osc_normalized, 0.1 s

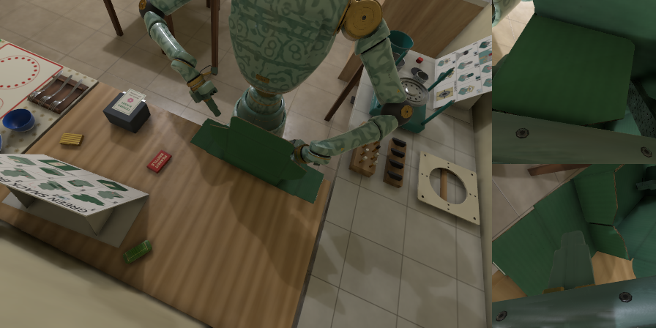R 358 -104 849, 16 70 -70, 15 68 72, 0. L 394 187 785, -10 -55 -83, 99 -2 -11, 110. Base. Camera 886 160 1587, -45 -8 -89, -40 91 12

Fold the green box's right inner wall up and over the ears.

[-0.084, -0.037, -0.100, 0.027, -0.004, -0.094, 1.00, 0.000, 0.000, 0.000, 0.000, 0.000, 0.000, -1.00, 0.000, 0.000, 0.000]
